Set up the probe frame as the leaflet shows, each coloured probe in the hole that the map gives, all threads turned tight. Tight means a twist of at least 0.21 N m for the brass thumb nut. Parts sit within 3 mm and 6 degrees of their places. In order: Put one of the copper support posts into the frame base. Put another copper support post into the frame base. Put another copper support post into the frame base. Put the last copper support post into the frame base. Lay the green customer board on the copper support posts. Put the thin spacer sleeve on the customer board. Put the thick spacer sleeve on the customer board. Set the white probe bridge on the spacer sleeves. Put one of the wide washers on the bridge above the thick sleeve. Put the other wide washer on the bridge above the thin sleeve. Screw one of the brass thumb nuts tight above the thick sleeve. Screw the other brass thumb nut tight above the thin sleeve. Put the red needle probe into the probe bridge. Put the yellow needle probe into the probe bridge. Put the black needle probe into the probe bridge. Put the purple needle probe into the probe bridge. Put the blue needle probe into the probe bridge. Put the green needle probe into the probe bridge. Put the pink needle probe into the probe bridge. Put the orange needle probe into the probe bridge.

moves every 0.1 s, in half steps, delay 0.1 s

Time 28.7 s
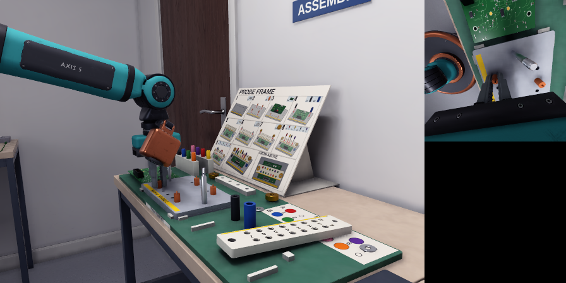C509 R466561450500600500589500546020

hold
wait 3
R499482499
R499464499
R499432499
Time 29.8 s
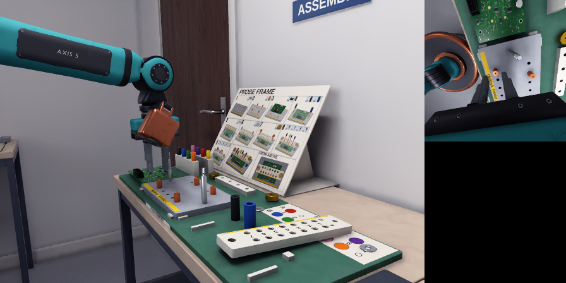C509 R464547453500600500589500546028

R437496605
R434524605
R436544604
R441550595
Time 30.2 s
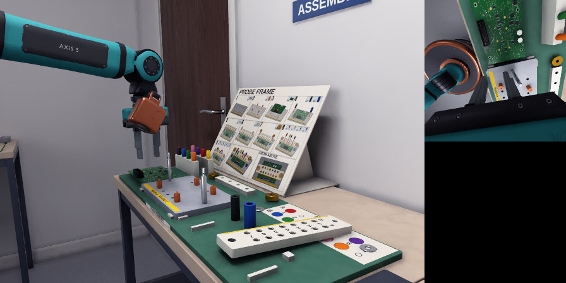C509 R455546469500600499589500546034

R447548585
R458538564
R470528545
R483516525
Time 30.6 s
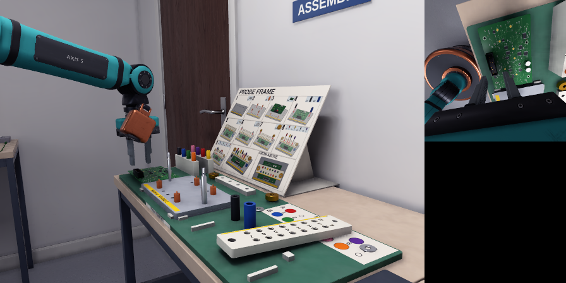C509 R447554482500600499589500546034

R492508512
hold
hold
hold
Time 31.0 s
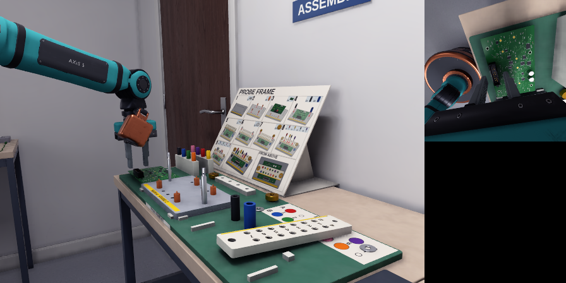C509 R445555484500600500589500546034

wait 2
R497510497
R497524497
R497532497
R499532499
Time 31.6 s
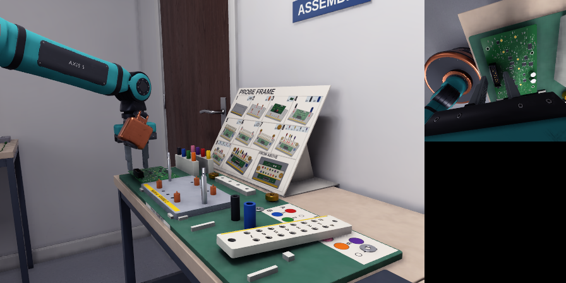C509 R445558484500600500589500546034

hold
hold
R499502499
hold
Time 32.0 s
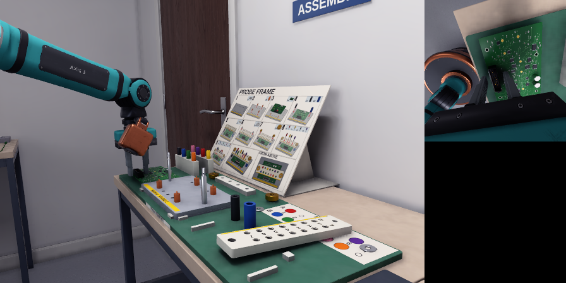C509 R445561484500600500589500546034

R499498499500500500466
hold
hold
hold
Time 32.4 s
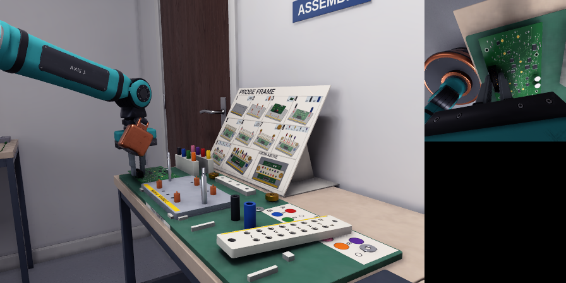C509 R445561484500600500589500546015

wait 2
R500480497
R500458497
R502422491
R508396483
R517386469
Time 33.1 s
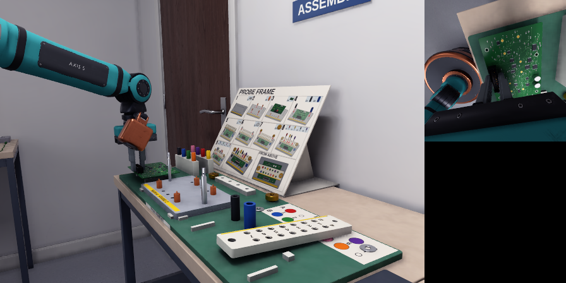C509 R445556484500600500589500546015

R526396453
R542426427
R555456401
R565480384
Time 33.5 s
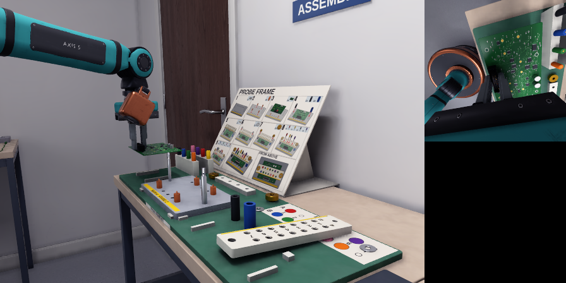C509 R450539476500600500589500546015

R571492375
R573498375
R572500376
R565500386
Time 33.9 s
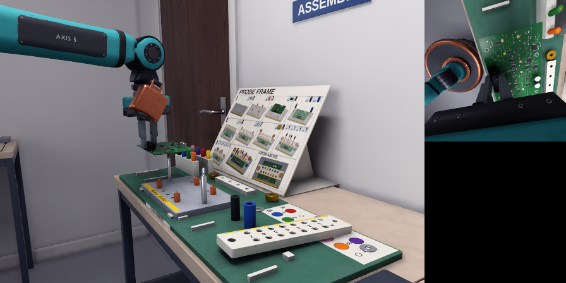C509 R462538457499600501589500546015

R555502401
R539512427
R527526449
R518552468
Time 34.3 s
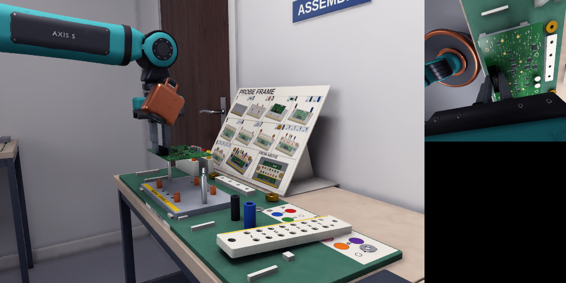C509 R470538443499600501589500546015

R513572477
R508574483
R504560487
R502536491
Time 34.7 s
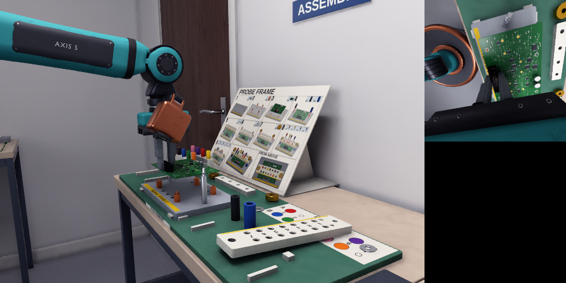C509 R473548438500600500589500546015

hold
hold
R499500499
hold
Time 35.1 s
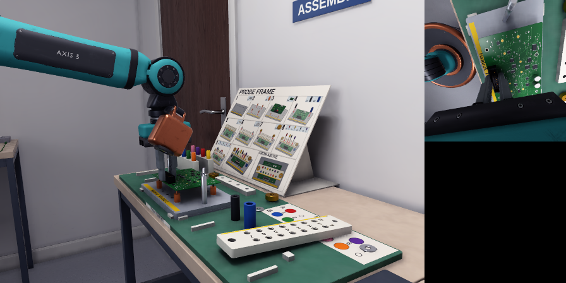C509 R473553437500600500589500546015

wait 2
R499504499
R499510499
R499516499
R500516500
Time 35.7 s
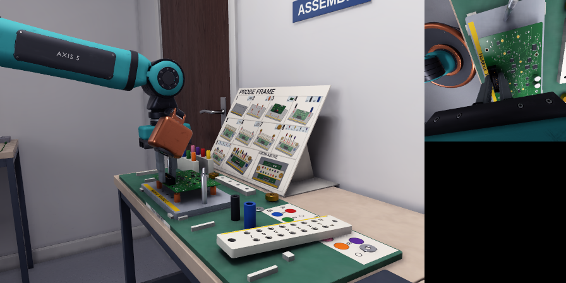C509 R473554437500600500589500546015

hold
hold
R497500500
hold
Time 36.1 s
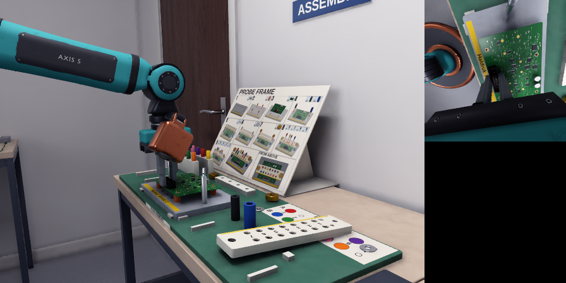C509 R473556437500600500589500546015

hold
hold
R499500499500500500519
hold
hold
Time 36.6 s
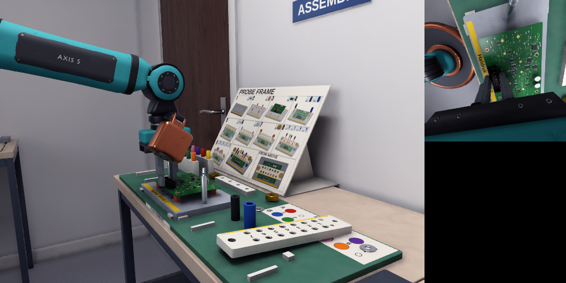C509 R473556437500600500589500546034

R499498499
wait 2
R499478499
R501458496
R515434484
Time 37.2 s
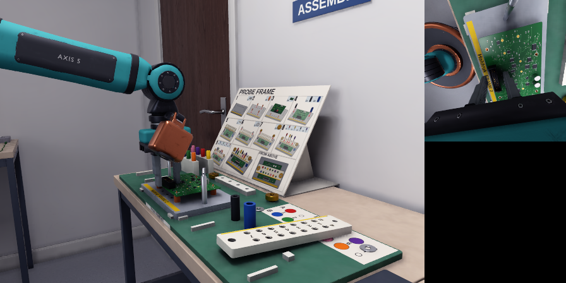C509 R473554437500600500589500546034

R535422467
R561426445
R581436425
R595454411
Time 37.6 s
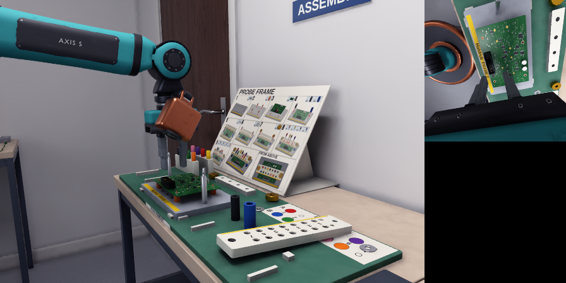C509 R479544432500600500589500546034

R600470405
R603496405
R600522407
R591546415
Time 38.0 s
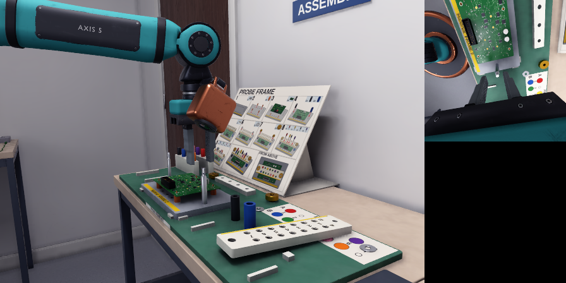C509 R496540417500600501589500546034

R577558427
R557554444
R539542460
R522524476
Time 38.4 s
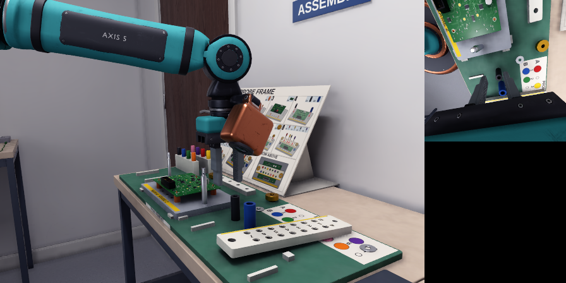C509 R508548406499600500589500546034

R509510490
hold
hold
hold
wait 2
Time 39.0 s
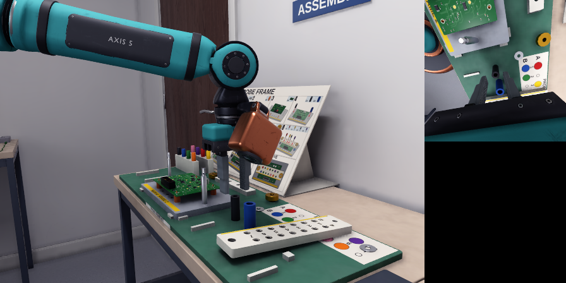C509 R510550404500600500589500546034

R499514501
R499530501
R499542501
R500540500
R499528499
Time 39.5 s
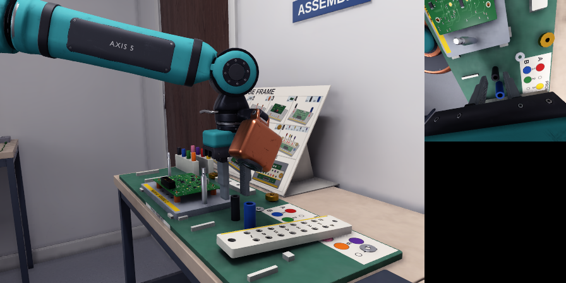C509 R510555404500600500589500546034

hold
R497504500
hold
R499498501500500500466
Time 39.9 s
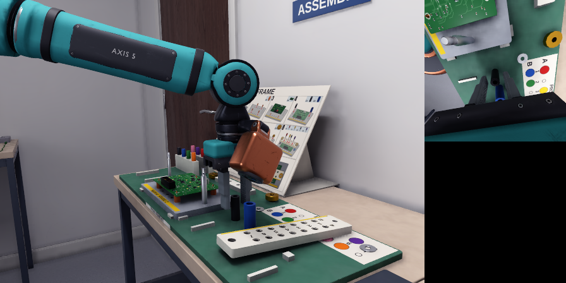C509 R510558404500600500589500546034

hold
hold
hold
hold
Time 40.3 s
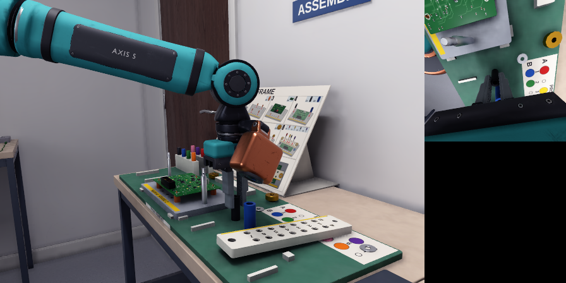C509 R510558404500600500589500546017

hold
R497484500
R497468500
R497442500
R494420503
R481408526
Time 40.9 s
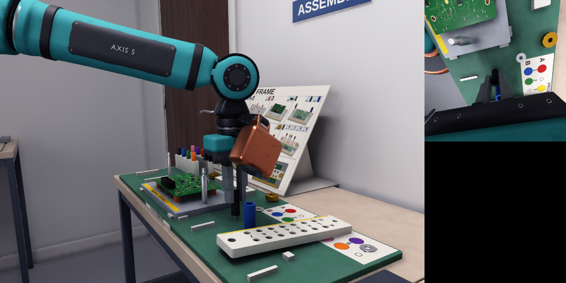C509 R510554404500600500589500546017

R464404551
R452408570
R446418578
R442440585
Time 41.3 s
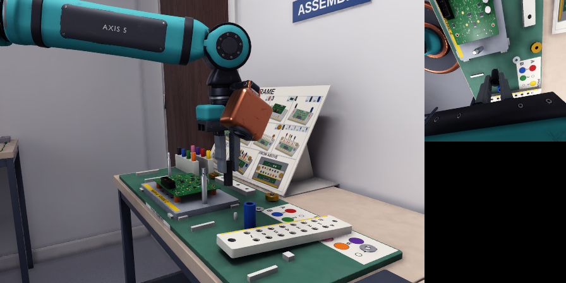C509 R506540410500600500589500546017

R438462592
R434480599
R433492601
R431498602
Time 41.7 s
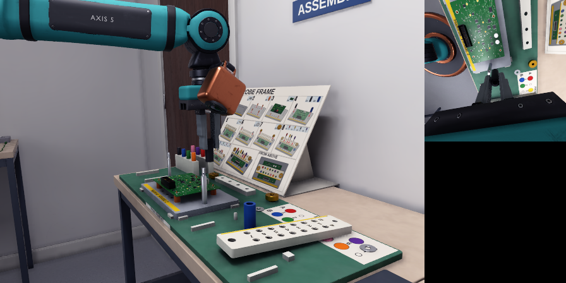C509 R497532425500600499589500546017

R431500602
R431500602
R431500602
R433498601
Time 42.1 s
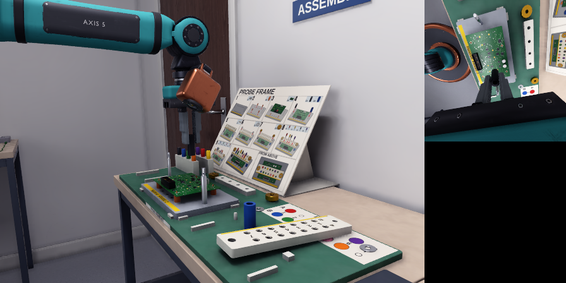C509 R486532441500600499589500546017

R435498598
R442500588
R450502576
R462506557
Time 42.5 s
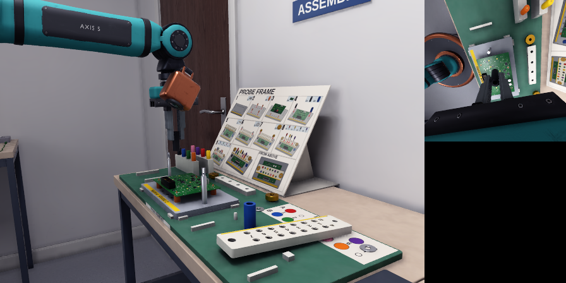C509 R476532457500600499589500546017

R472506540
R483506522
R491502510
hold
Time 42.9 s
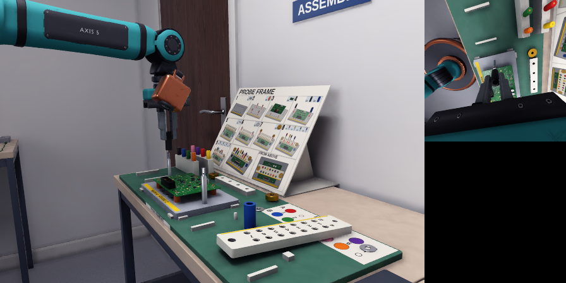C509 R471533465500600500589500546017

hold
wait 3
R499506499
R500516500
R500528500
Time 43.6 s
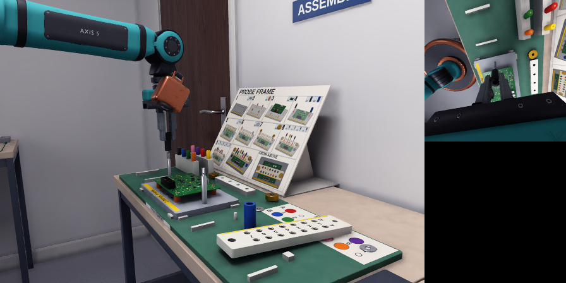C509 R471534465500600500589500546017

R499538499
R499554499
R499566499
R499576499
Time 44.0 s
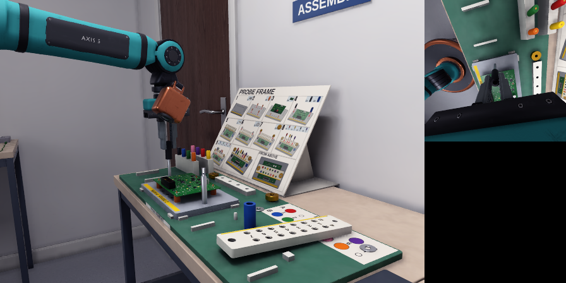C509 R471542465500600500589500546017

R499574499
R499562499
R499546499
R499526499
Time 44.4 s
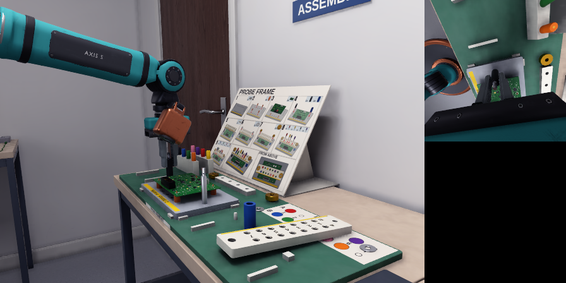C509 R471553465500600500589500546017

hold
hold
hold
R499500499500500500517
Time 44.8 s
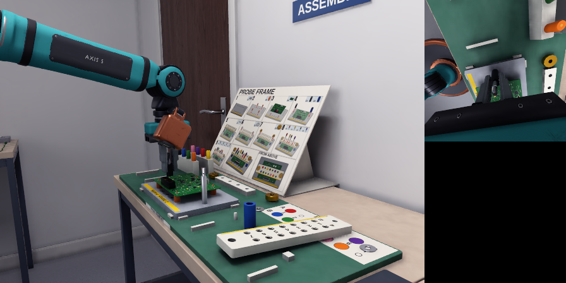C509 R471555465500600500589500546017

hold
hold
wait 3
R499480499
R499458499
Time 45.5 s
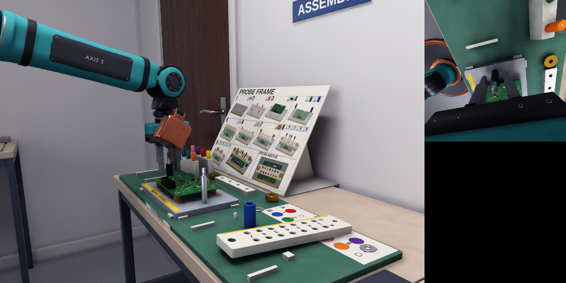C509 R471555465500600500589500546034

R499424499
R500402497
R510402480
R525422458
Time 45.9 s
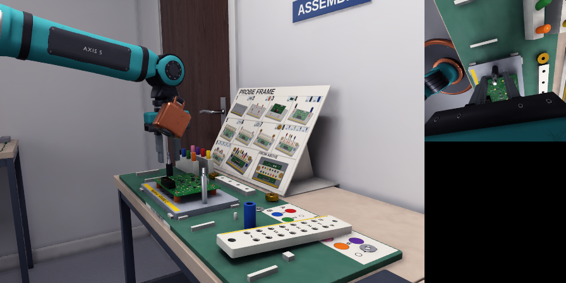C509 R471543465500600500589500546034

R543454426
R558480404500500500504
R568496386
R572504379
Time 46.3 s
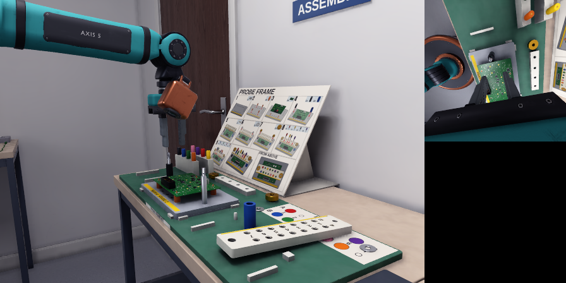C509 R478536454499600500589500546038

R575506376
R575506376
R575506376
R573508375
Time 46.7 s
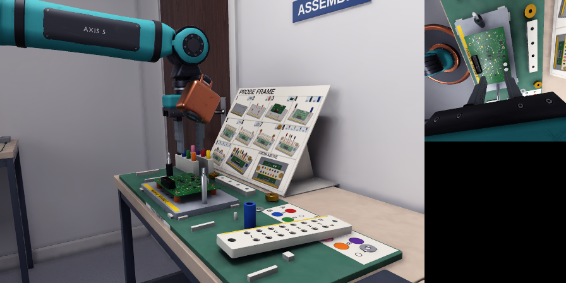C509 R490537435499600501589500546038

R572514376
R574522378
R571536381
R570546385
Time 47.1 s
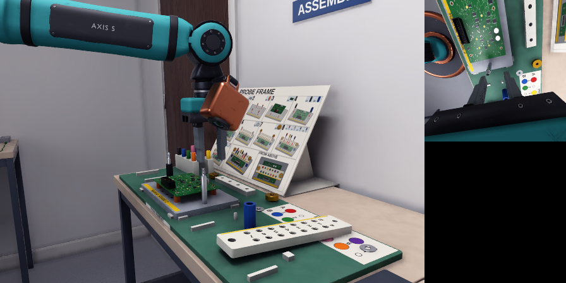C509 R502539415499600501589500546038

R563552392
R558548404
R545540424
R531528445
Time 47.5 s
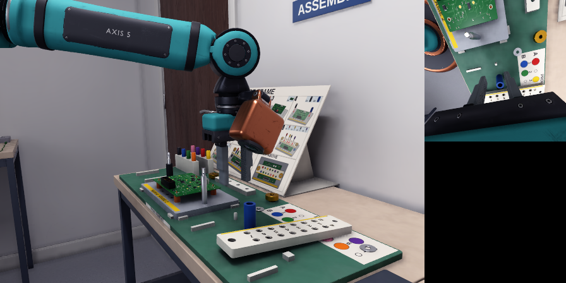C509 R512547399499600501589500546038

R518516468
hold
hold
hold
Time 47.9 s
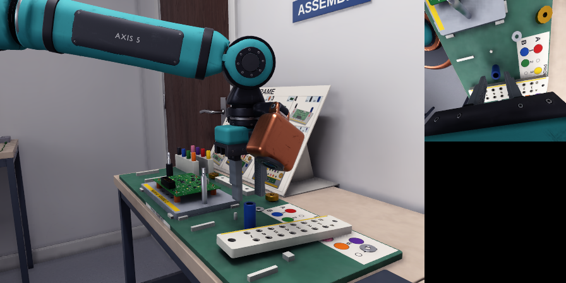C509 R516550393500600500589500546038

hold
R497498500
hold
R497498500
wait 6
R497514503
R497530503
R499540501
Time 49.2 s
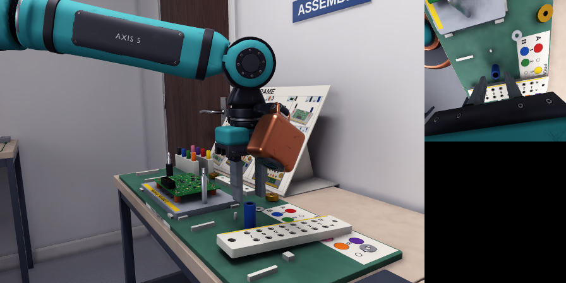C509 R516552393500600500589500546038

R499540501
R499526501
hold
hold
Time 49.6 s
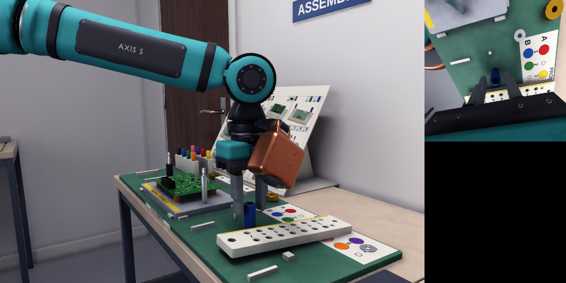C509 R516557393500600500589500546038

hold
R497498500500500500462
hold
hold
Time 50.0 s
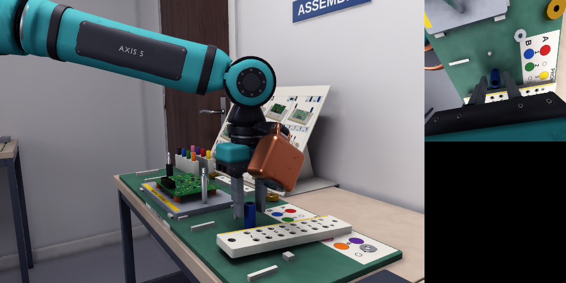C509 R516558393500600500589500546021

hold
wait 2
R497484500
R497470500
R497446500
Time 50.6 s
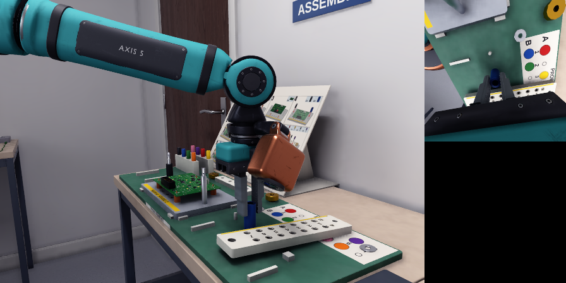C509 R516556393500600500589500546021

R493428505
R473420530
R450422558
R434428578
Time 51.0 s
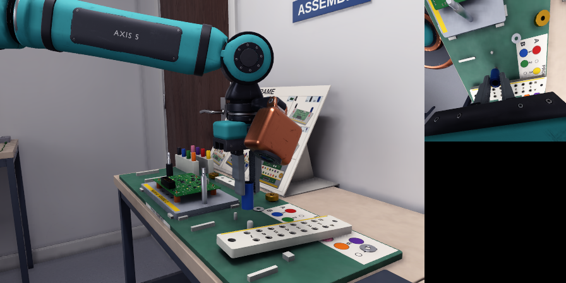C509 R514547395500600500589500546021

R429432584
R433438580
R437444575
R442460566
